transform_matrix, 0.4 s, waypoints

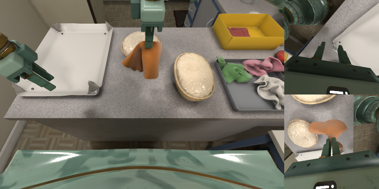R 432 -18 267, 6 1 -100, -100 -1 -6, 6. L 348 301 182, 0 -26 -97, 85 51 -14, 41. Base. Head 0 60. Camera 119 1 499, 50 0 -87, 0 -100 0
right matrix: 0.013 -0.998 0.061 0.432 -1.000 -0.013 0.009 -0.018 -0.008 -0.061 -0.998 0.267; gripper: 0.006
left matrix: -0.533 0.846 0.000 0.348 0.817 0.515 -0.259 0.301 -0.219 -0.138 -0.966 0.182; gripper: 0.041
base: 0.000 0.000 0.000
head: 0.002 1.049

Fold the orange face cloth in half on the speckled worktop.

right matrix: 0.013 -0.996 0.084 0.442 -1.000 -0.012 0.005 -0.027 -0.004 -0.084 -0.996 0.281; gripper: 0.007
